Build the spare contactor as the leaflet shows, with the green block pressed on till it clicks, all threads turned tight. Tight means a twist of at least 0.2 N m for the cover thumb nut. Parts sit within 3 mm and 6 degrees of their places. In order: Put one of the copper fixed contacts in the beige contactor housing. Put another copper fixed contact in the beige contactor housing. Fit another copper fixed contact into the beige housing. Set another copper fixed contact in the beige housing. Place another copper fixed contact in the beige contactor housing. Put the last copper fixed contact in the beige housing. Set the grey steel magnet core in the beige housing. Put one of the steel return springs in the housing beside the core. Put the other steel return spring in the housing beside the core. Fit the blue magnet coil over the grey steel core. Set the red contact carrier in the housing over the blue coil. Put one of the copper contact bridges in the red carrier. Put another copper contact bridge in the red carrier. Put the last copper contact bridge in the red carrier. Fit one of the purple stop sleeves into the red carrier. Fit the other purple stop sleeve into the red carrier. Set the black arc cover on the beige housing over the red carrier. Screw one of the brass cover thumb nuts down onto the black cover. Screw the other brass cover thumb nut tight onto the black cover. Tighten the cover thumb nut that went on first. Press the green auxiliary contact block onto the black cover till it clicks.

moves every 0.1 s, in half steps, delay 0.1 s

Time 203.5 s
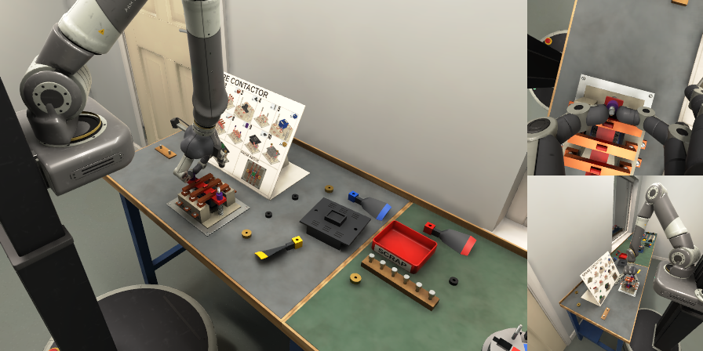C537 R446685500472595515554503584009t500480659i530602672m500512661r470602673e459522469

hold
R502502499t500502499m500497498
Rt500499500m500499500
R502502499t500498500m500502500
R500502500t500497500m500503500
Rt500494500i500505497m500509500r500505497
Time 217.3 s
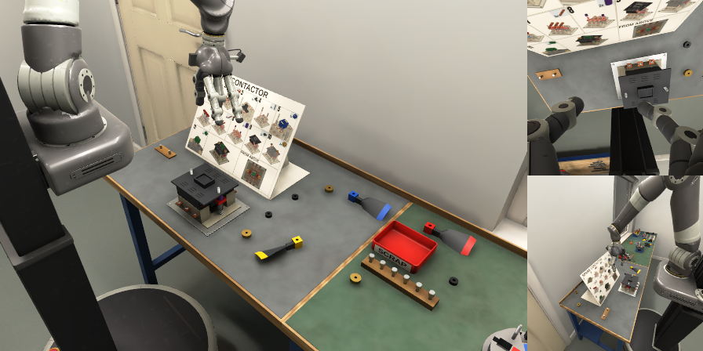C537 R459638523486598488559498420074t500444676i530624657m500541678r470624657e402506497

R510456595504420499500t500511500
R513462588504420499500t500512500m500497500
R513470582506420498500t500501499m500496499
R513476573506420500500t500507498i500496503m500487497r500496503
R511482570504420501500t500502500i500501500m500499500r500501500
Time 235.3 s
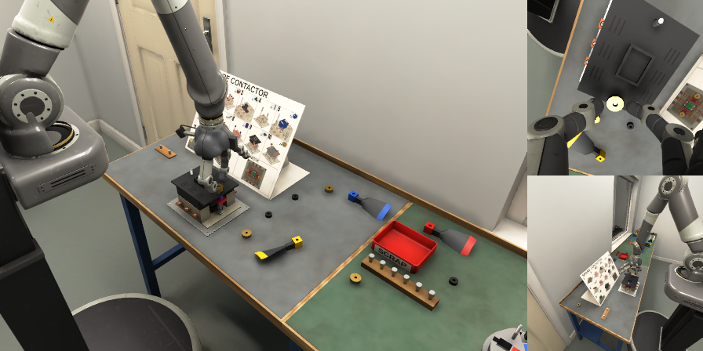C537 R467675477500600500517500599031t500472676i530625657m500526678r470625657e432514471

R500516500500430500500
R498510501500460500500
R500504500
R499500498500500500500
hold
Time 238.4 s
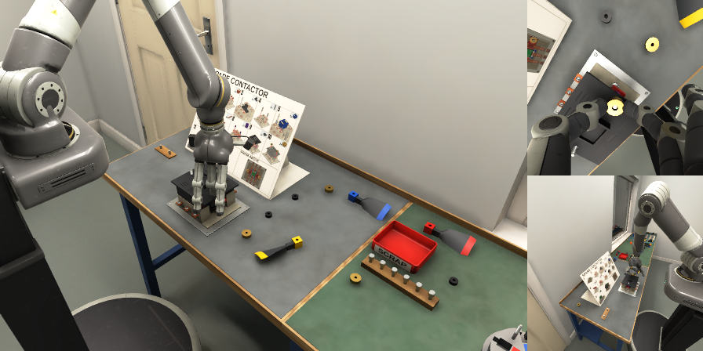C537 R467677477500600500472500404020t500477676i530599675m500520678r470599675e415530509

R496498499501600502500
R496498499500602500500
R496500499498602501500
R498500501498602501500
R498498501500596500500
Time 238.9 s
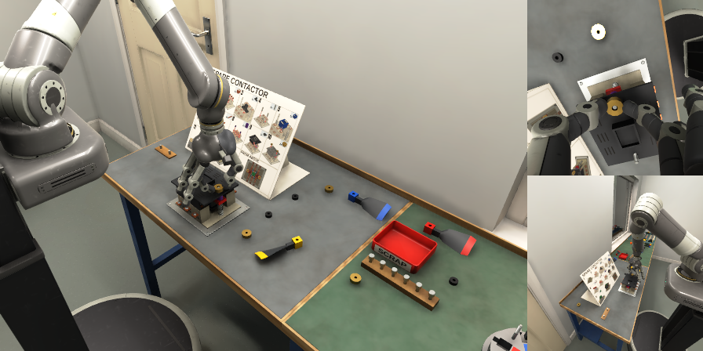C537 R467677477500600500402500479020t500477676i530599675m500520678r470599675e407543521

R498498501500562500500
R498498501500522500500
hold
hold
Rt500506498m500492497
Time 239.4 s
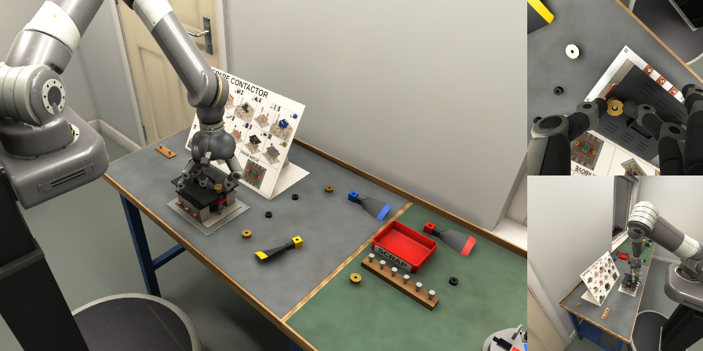C537 R467677477500600500401500517020t500477676i530599675m500520678r470599675e406546524

R498496501501498502500t500501500m500499500
R498490501501488502500t500499500m500501500
R500486500500472500500t500498500m500503500
R499486498500440500500t500497500m500504500
R500488500500410500500t500496500i500505497m500505500r500505497
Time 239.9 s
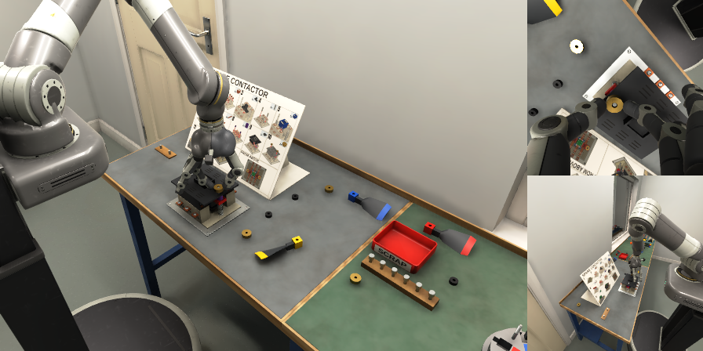C537 R467675477500600500400500500024t500475676i530599675m500522678r470599675e406543522

R500492500500398500500i500514491r500514492
R500498500500396500500i500515491r500515491
R500500500500392500500i500515490r500513491
R500500500500390500500i500512490r500508494
R500498500500390500500i500508493r500506495
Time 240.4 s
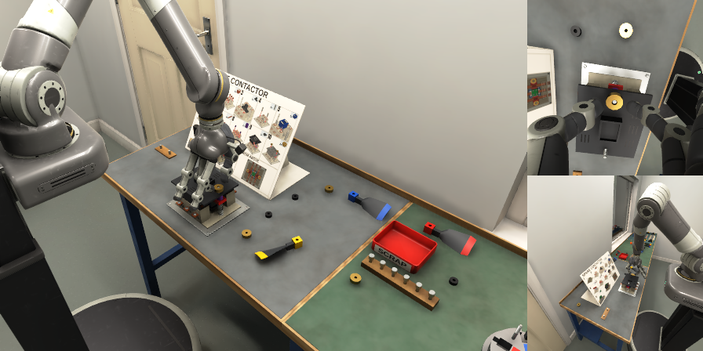C537 R467674477500600500455500411031t500472676i530618663m500526678r470615665e412529509

R500498500500390500500i500506495
R500500500500390500500i500504497r500505496
R500500500500390500500r500505496
R500500500501390502500r500505496
R500500500501390502500r500505496e521480457
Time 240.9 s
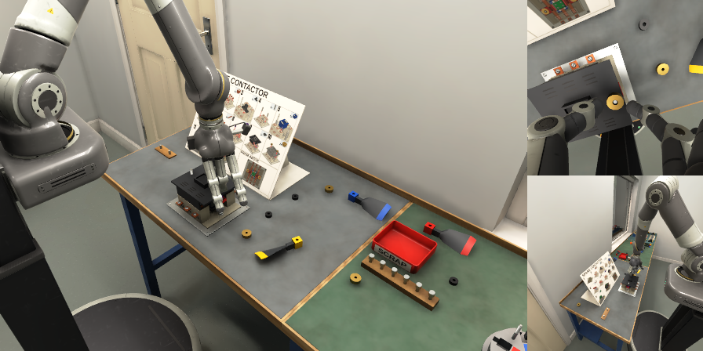C537 R467674477500600500548500412031t500472676i530625657m500526678r470621660e418521498

R500500500500392500500
R500498500500392500500
R499498498500390500500
R499500498500390500500
R500500500501390502500
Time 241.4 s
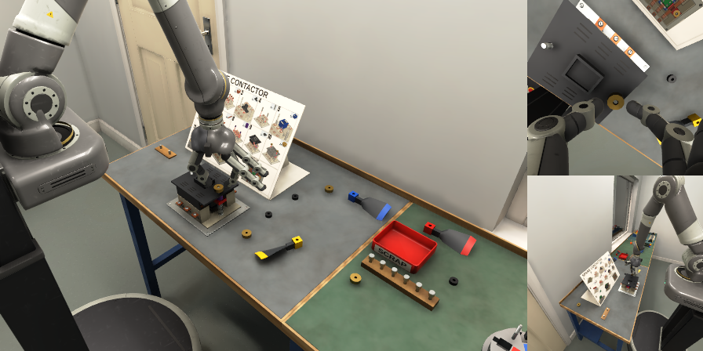C537 R467674477500600500600500500031t500472676i530625657m500526678r470625657e424516485

R500500500501390502500
R502500499500392500500
R500500500500392500500
R498504501500392500500
R500510500500392500500
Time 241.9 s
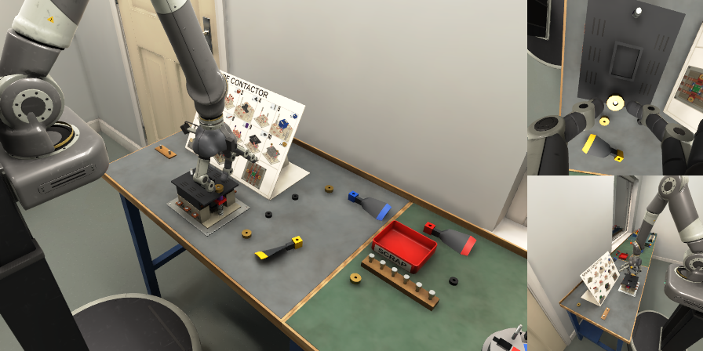C537 R467674477500600500539500592031t500472676i530625657m500526678r470625657e430513472

R502514499501406502500e525508478
R500516500501428502500
R498512501500458500500
hold
R500500500500498500500
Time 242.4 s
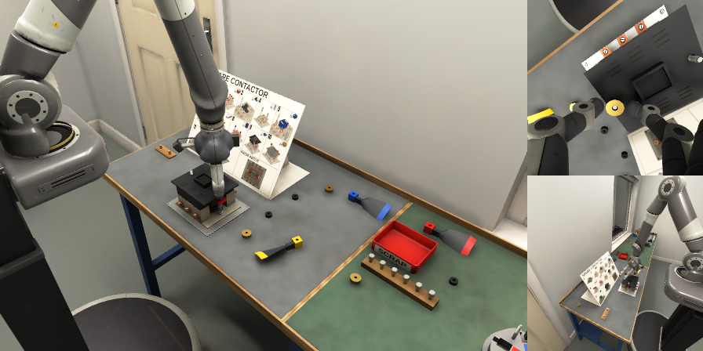C537 R467677477500600500483500598031t500472676i530625657m500526678r470625657e435515468

hold
Rt500503500m500497500
R500500500500502500500t500506500m500495500
R499500498500504500500m500495500
Rt500505500m500495500
R500500500500506500500t500502499m500497499
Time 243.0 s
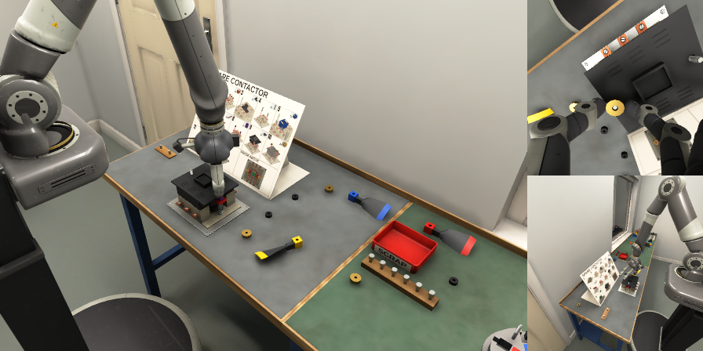C537 R467678477500600500484500599024t500476676i530625657m500523678r470625657e435515468

R500500500500528500500t500505498i500498502m500490497r500496503
R500500500500556500500t500509496i500493506m500484494r500493506
R502500499500578500500t500510496i500491508m500483493r500493506
R502500499500594500500t500511497i500491507m500483494r500492506
R500498500499602498500t500510497i500491506m500484494r500492506
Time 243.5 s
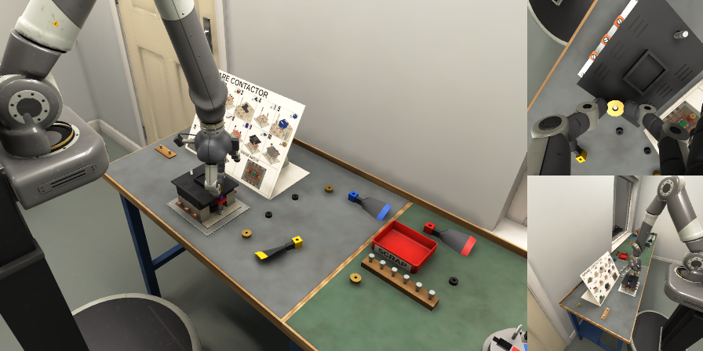C537 R467678477499600500523500597020t500478675i530619662m500521678r470619662e434516471

R499498498499602498500i500493505r500492506
R499498498500602500500r500492505e484506538
R501498498500600500500i500501499r500492505
R501498498500600500500r500493504
R499498498500602500500r500492504
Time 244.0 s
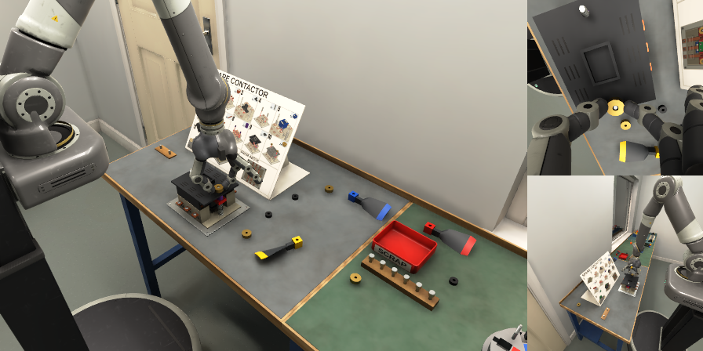C537 R467678477500600500597500525020t500478676i530605672m500521678r470606671e429517482

R499500498500602500500
R499498498500602500500r500494503e474516549
R499498498500602500500i500505497r500494502
R499500498498600501500
R499498498498602501500
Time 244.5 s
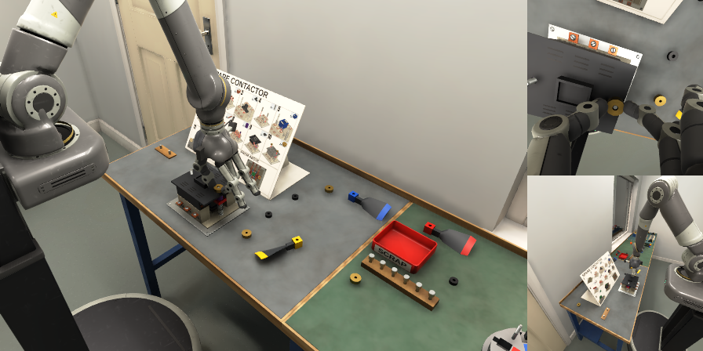C537 R467678477500600500574500433020t500478676i530604673m500521678r470595676e423522495

R499498498500602500500
R498500499500602500500
R498498499500602500500
R498498499500602500500
R498498499500602500500
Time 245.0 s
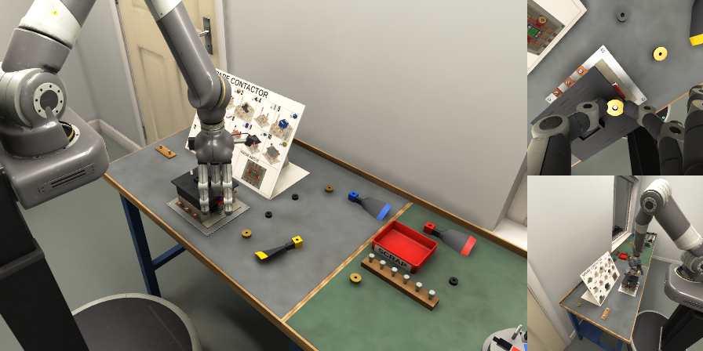C537 R467678477500600500494500400020t500477676i530608671m500521678r470594676e418528505

R498498499498600501500
R498498501498600501500
R498498501500602500500
R500498500500602500500
R500498500500602500500
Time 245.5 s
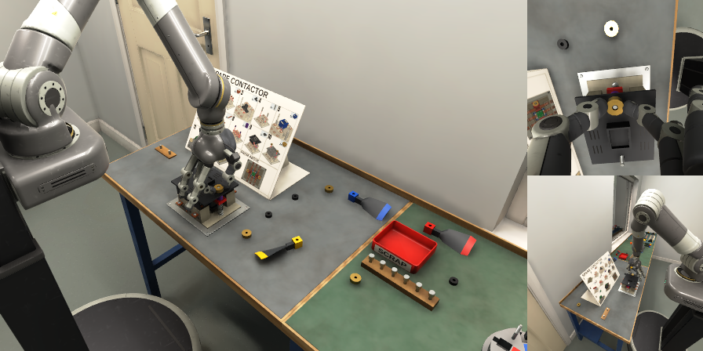C537 R467678477500600500414500450020t500477676i530608671m500520678r470594676e411537516

R500498500500600500500
R500498500500566500500
R500498500500524500500
R500498500500504500500
hold
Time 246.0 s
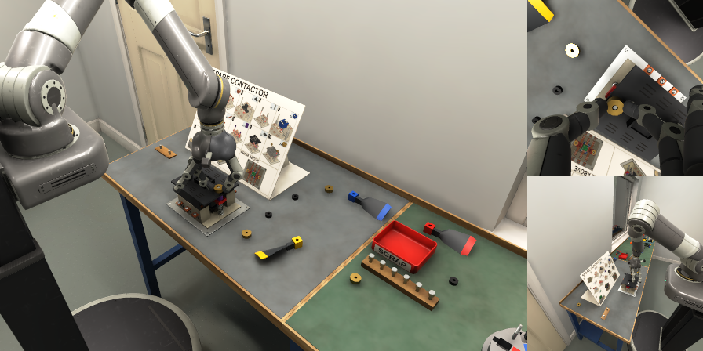C537 R467678477500600500401500517020t500477676i530608671m500520678r470594676e407544522

Rt500509497m500487496
Rt500504499m500495499
R500496500t500499500m500501500
R500492500500490500500t500498500m500502500
R498488501500478500500t500497500m500502500
R499486498500446500500t500496500m500503500
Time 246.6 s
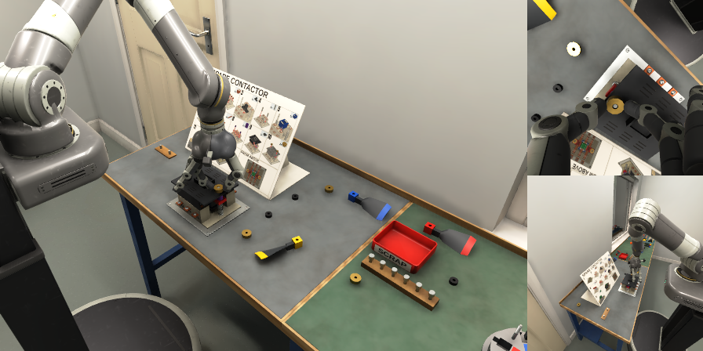C537 R467677477500600500401500511024t500476676i530608671m500523678r470594676e407543522

R499486498500410500500t500496500i500504497r500507497
R500490500500396500500i500508495r500515492
R500496500500394500500i500506496m500501500r500521488
R500500500500394500500i500511491m500501500r500517490
R500500500500392500500i500509492r500512492
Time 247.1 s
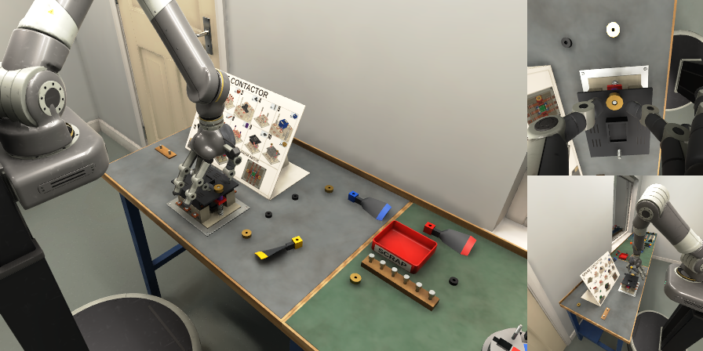C537 R467674477500600500428500431031t500472676i530613666m500526678r470611667e410532513

R500500500500390500500i500509492r500510493
R500500500500390500500i500506495r500507494
R500500500500390500500i500504497r500505496
R500500500500390500500e521474457
R498498501500390500500r500501499
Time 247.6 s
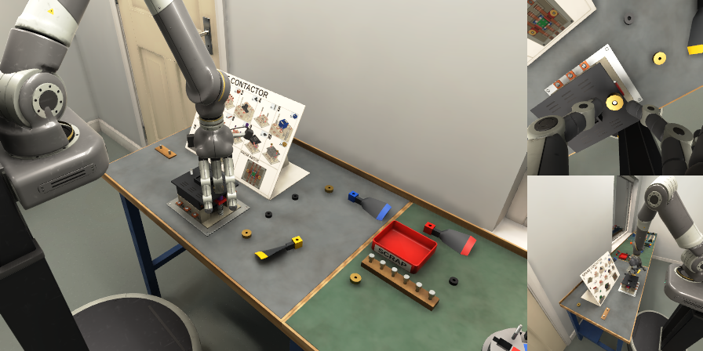C537 R467674477500600500536500407032t500471676i530625657m500526678r470625657e418521497

R498498501501390502500
R500500500501390502500
R502500499500392500500r500503497
R500500500500392500500
R498500499500390500500
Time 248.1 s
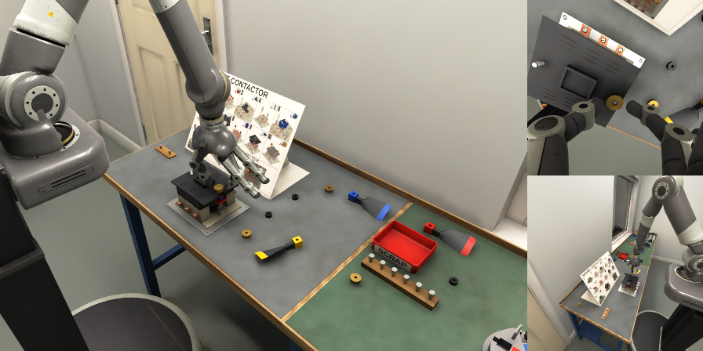C537 R467674477500600500597500476032t500471676i530625657m500526678r470622660e424517487

R500500500501390502500
R500500500501390502500
R500498500500390500500
R500498500500392500500
R500504500500392500500
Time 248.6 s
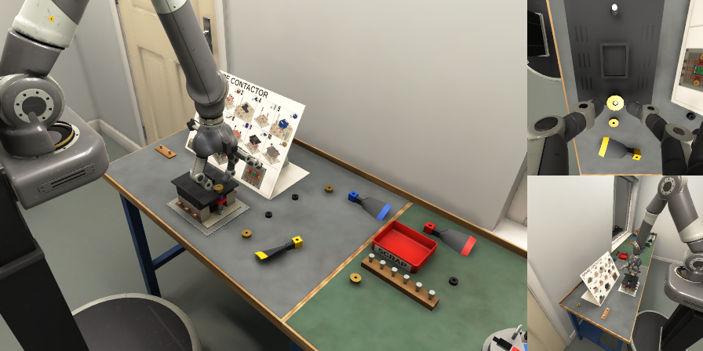C537 R467674477500600500567500574032t500471676i530625657m500526678r470622659e429514475

R500510500501392502500e523504471
R499514498501404502500e525508478
R500516500500424500500
R500514500500454500500
hold
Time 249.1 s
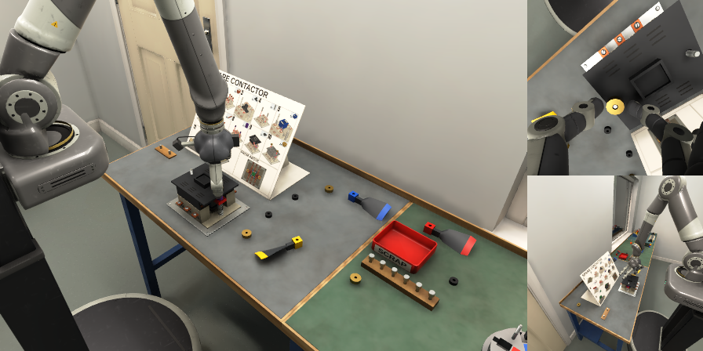C537 R467678477500600500483500599032t500471676i530625657m500526678r470622659e436515467

hold
hold
Rt500506500m500494500r500503497
R498500499500502500500
R498500499500504500500t500506500m500494500
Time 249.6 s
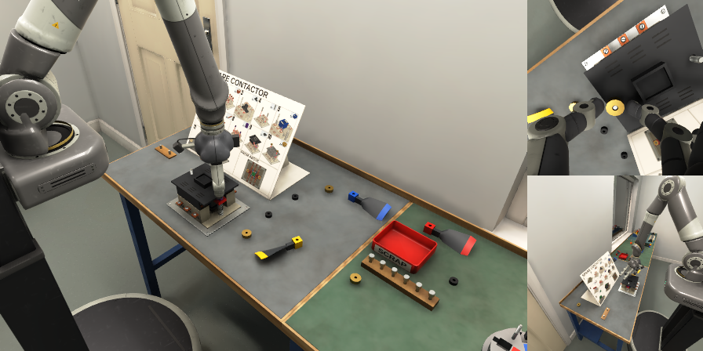C537 R467678477500600500483500599027t500474676i530625657m500524678r470622660e436515467

R498500501500510500500t500502499m500496499r500503497
R500500500500532500500t500505498i500498502m500490496r500501499
R500500500500560500500t500509496i500493506m500484494r500497503
R500498500500584500500t500510496i500492507m500483493r500493505
R501498498500598500500t500510497i500492507m500483494r500492506
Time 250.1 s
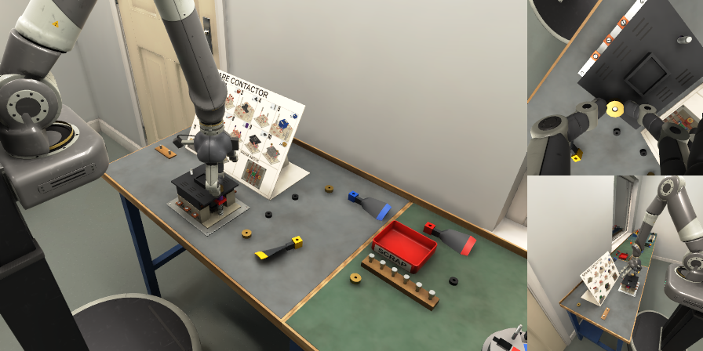C537 R466678477499600500526500596021t500477675i530619662m500521678r470617663e434515470

R501498498500602500500t500510497i500492506r500492506
R501498498499602498500i500492506r500492505
R499498498499602498500i500493505m500482493r500492505
R499498496500602500500e479506541
R499498496500602500500r500494504
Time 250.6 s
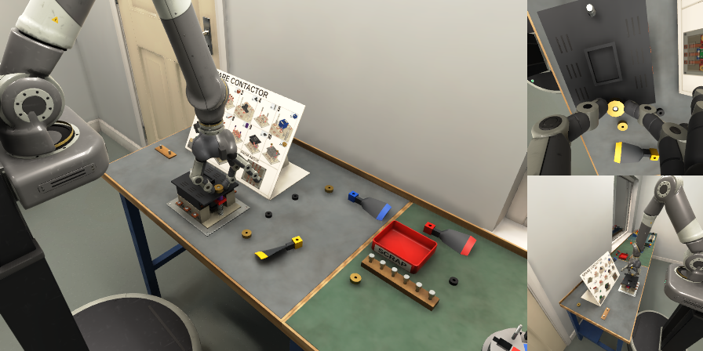C537 R466678478500600500591500541021t500478675i530610669m500522678r470606671e431516477

R499498496498602501500
R499498498500602500500
R498498499500602500500i500499501r500500499
R497498497500602500500
R498500499500602500500m500483494r500500499
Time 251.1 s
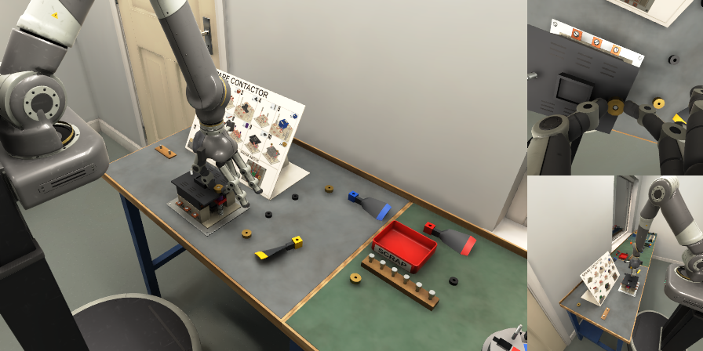C537 R467678477500600500578500438020t500478676i530608671m500521678r470601673e425520491

R498498499500602500500r500495502
R498498499498602501500
R498500499498602501500i500502499r500494503
R498498499500602500500
R498498499500602500500
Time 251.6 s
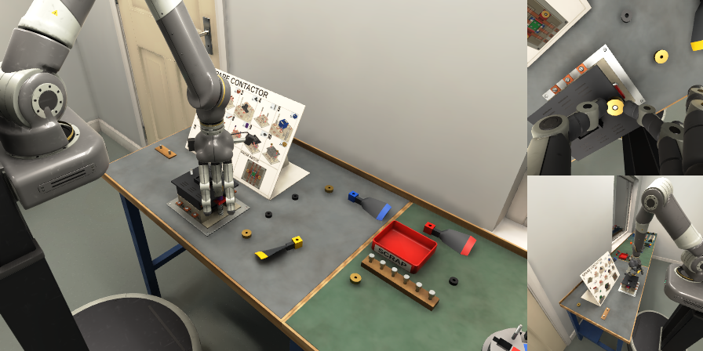C537 R467678477500600500491500400020t500477676i530607671m500520678r470595676e418527504

R498500499500602500500
R498498499500602500500
R498498499500602500500
R498498499500602500500e473538543
R498498501500602500500
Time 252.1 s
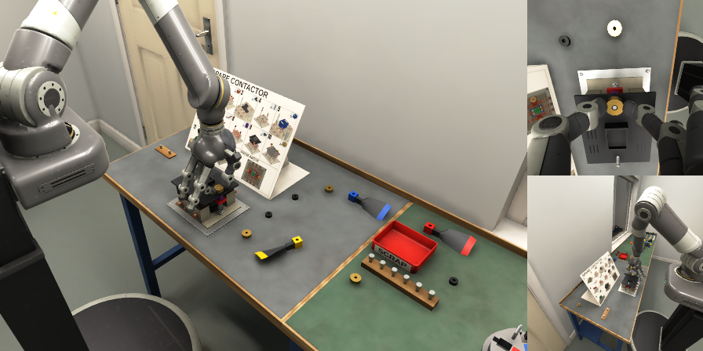C537 R467678477500600500417500445020t500477676i530608670m500520678r470594676e413534513

R498498501500600500500
R498498501500594500500
R498498501500558500500
R500498500500520500500
hold
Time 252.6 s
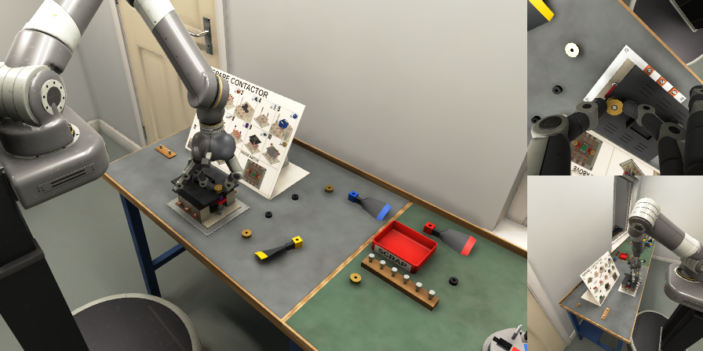C537 R467678477500600500401500517020t500477676i530608670m500520678r470594676e407543522

Rt500509497m500488496
Rt500506498m500493498
Rt500505498i500501499m500494498r500502499
R498498499i500502499r500503498
R498496499i500501499r500504498
Ri500499500
Rt500507498m500492497
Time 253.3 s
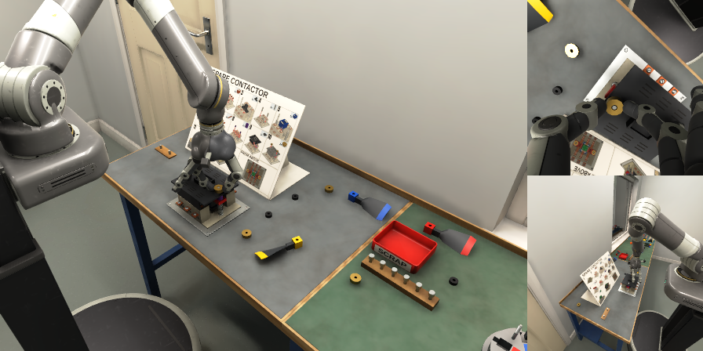C537 R467678477500600500401500517021t500476676i530609670m500520678r470597675e407543521

Rt500508497i500496502m500490496r500499501
Rt500509497i500493504m500489496r500498501
Rt500505498i500497502m500495498r500499500
Rt500499500i500503498m500501500r500501499
R500494500500494500500t500498500m500502500
R500488500500484500500t500497500m500503500
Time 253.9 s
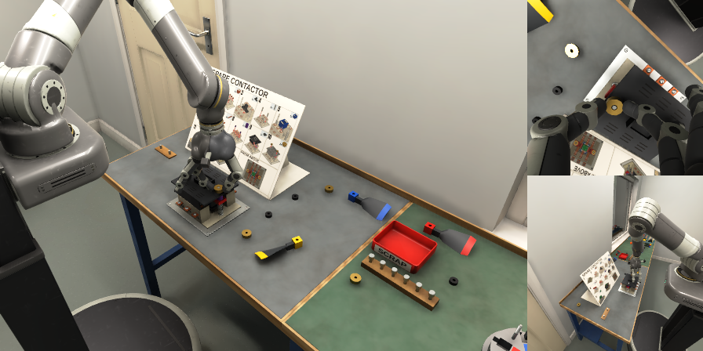C537 R467678477500600500401500517022t500475676i530604672m500521678r470597675e407543521

R500486500500456500500t500496500m500504500
R500486500500420500500t500497500i500505497m500505500r500508496
R500490500500396500500i500511493r500517490
R500494500500390500500i500513491m500502500r500519488
R500498500500390500500i500511492r500516489
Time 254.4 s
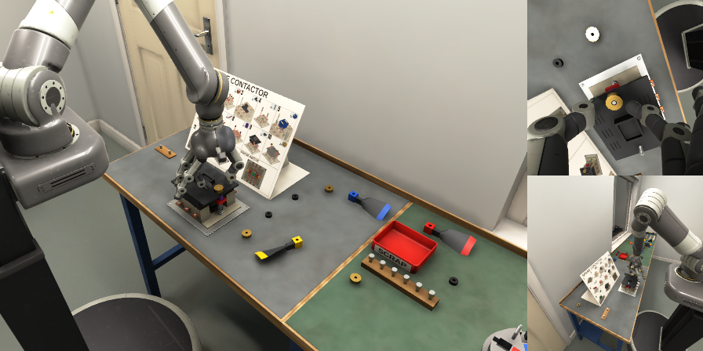C537 R466674477500600500408500461032t500471676i530612667m500526678r470606670e409534515

R500500500500390500500i500506494r500511492
R500500500500390500500i500504496r500506495
R500498500500390500500i500504496r500503497
R500498500500390500500i500503497
R500500500500390500500
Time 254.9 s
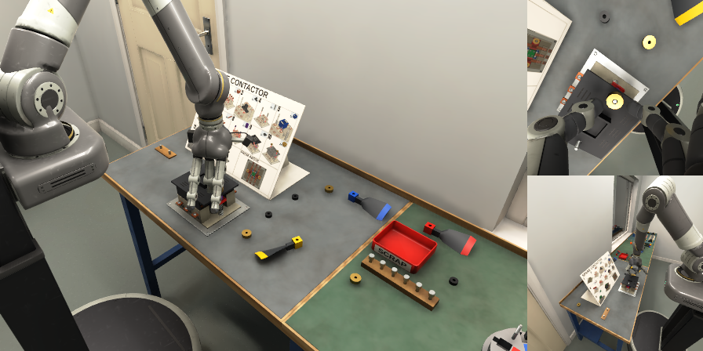C537 R466674477500600500490500400032t500471676i530620661m500527678r470623658e416524502

R500500500500390500500
R500500500500390500500i500503497
R500500500500392500500i500503497
R500500500501392502500i500503497
R499498498501390502500i500504497
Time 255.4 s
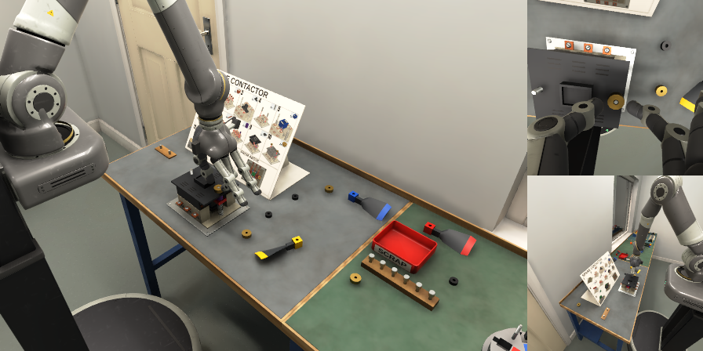C537 R466674477500600500588500453032t500471676i530617664m500527678r470624657e424516486

R502498499500390500500i500505496
R500500500500390500500
R500500500500390500500i500505496
R500500500500392500500i500505496
R499500498500392500500
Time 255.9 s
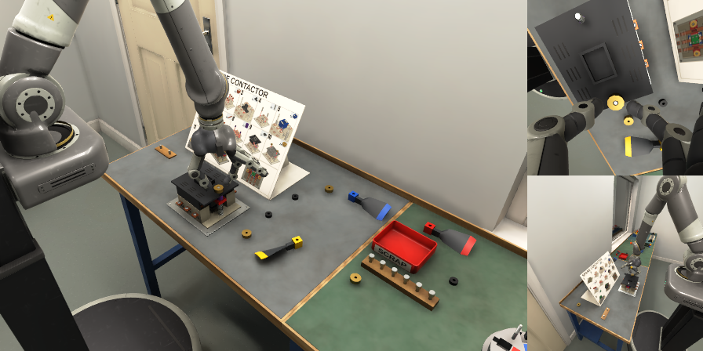C537 R467674477500600500589500546032t500471676i530621660m500527678r470624657e428514476

R500502500501390502500
R500508500501390502500
R502514499500402500500
R500516500500422500500
R500514500500448500500
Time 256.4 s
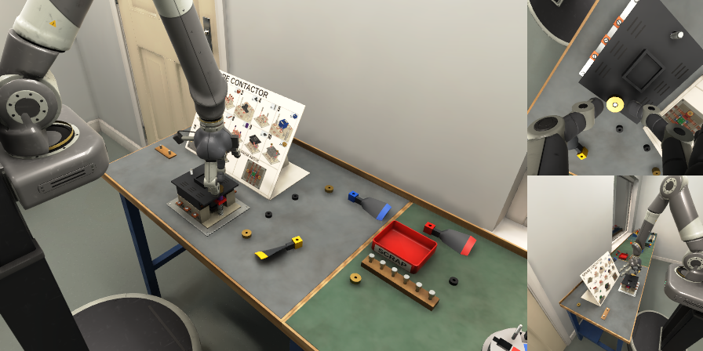C537 R467676477500600500499500600032t500471676i530625657m500527678r470624657e435515466

R500506500500478500500
hold
hold
hold
hold
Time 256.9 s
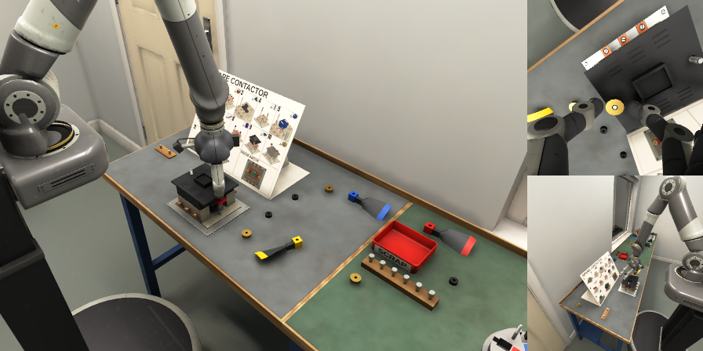C537 R467678477500600500482500598032t500471676i530625657m500527678r470624657e436515465

hold
R500502500
hold
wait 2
R499500498t500505500m500496500
R499500498500502500500t500506500m500495500
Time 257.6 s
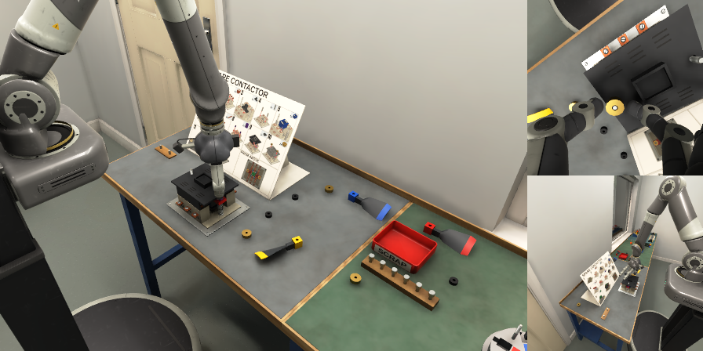C537 R467678477500600500483500598031t500472676i530625657m500526678r470624657e437515465

R499500498500504500500m500495500
R500500500500508500500t500505500m500499500e496500507
R500500500500532500500t500503499i500498501m500494498r500499501e494500514
R500500500500560500500t500507497i500494505m500487495r500494505
R498500501500584500500t500510496i500493506m500483494r500493506
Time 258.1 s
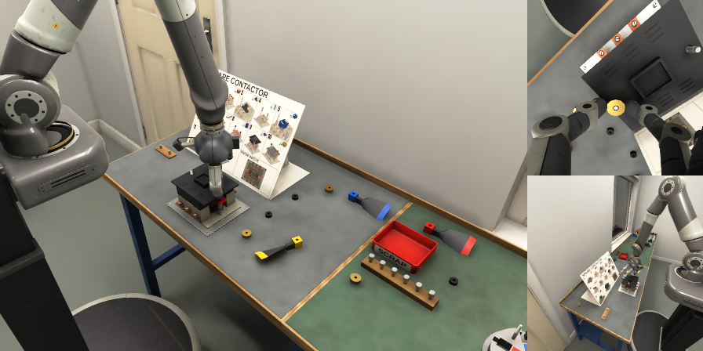C537 R467678477500600500508500600022t500477676i530622659m500522678r470623658e436515468

R499500498500598500500i500492506r500492506
R499498498500602500500t500510497i500492506m500484495r500492506
R499498498500602500500i500492506r500492506
R499500498500600500500i500492505r500492505
R499500498500600500500i500492505r500492505e481506543
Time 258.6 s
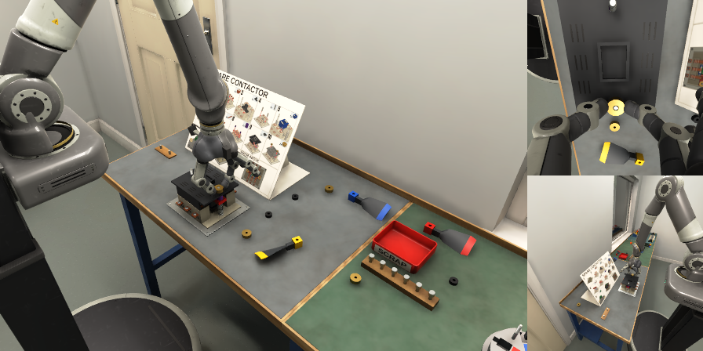C537 R467678477500600500582500557020t500478676i530612667m500522678r470612667e433516474

R499498498498602501500i500492505r500492505
R499498498498602501500i500492505r500492505
R499500498500600500500i500492504r500492504
R499500498500600500500i500494503r500493504
R499498498498602501500i500495502m500484494r500494503
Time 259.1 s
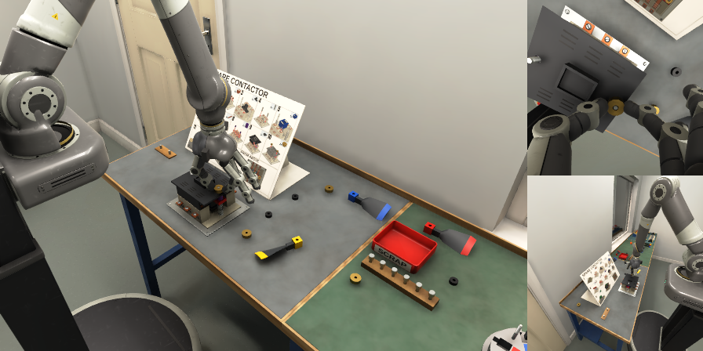C537 R467678477500600501593501464020t500478676i530599674m500521678r470599674e428518485

R499500498498602501500
R497500497500602500500
R497498497500602500500
R497498497498602501500
R498500499498600501500
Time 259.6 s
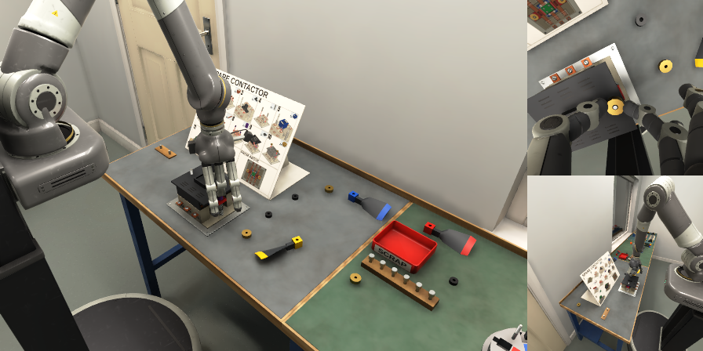C537 R467678477500600501520501402020t500478676i530596676m500521678r470595676e422523497

R498500499500600500500
R498498499500602500500
R498500499498602501500
R498500499498602501500
R498498499500602500500
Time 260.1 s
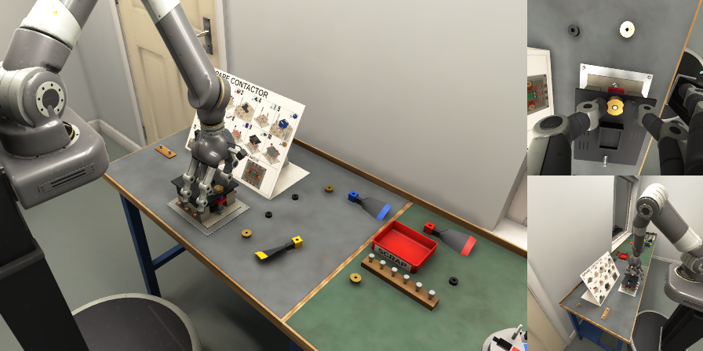C537 R467678477500600500423500437020t500477676i530596676m500520678r470595676e414533512

R498500499500602500500
R498500499500600500500
R498498499500594500500
R498498499500558500500
R498498499498518501500
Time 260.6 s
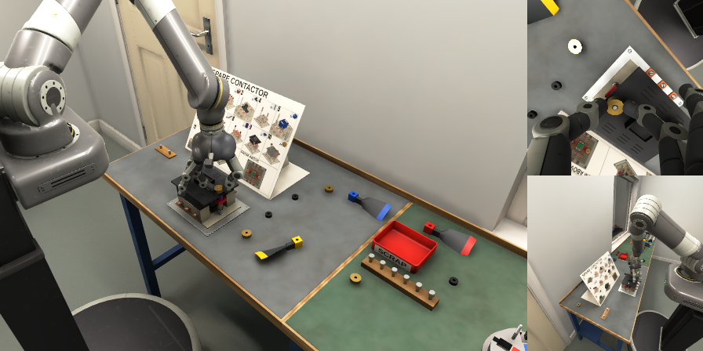C537 R467678477500600500401500513020t500477676i530596676m500520678r470595676e409540519

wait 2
R498500499t500508497i500499500m500489496
Rt500503499m500496499
Rt500499500i500501500m500501500
Rt500498500i500501500m500502500
R499500498501500502500t500497500m500503500
R500498500t500496500m500504500
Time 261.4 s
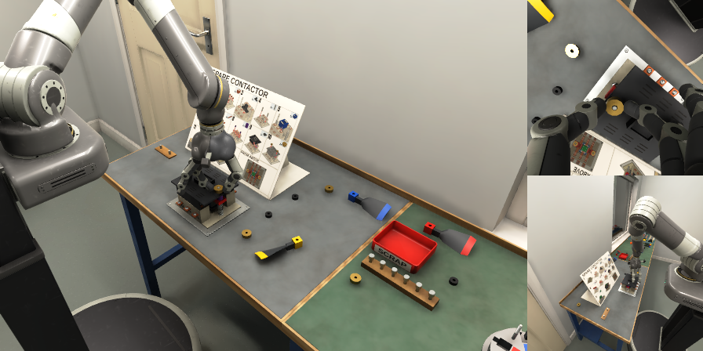C537 R467678477500600500401500516024t500475676i530596676m500522678r470595676e408542520

R500486500t500495499i500514492m500504500r500514492
R500474500t500497499i500517491r500517491
R500472500i500516490m500502500r500517490
R500478500i500515489r500516489
R500486500i500512490r500512491
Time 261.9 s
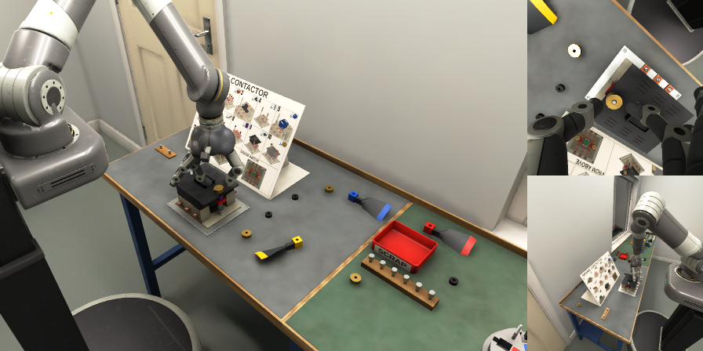C537 R467672477500600500401500516033t500471676i530615665m500527678r470615665e406538518

Ri500509493r500509492
Ri500505496
Rr500504497
R501498502500498500500t500495500m500505500
R495480512500492500500t500491500m500509500
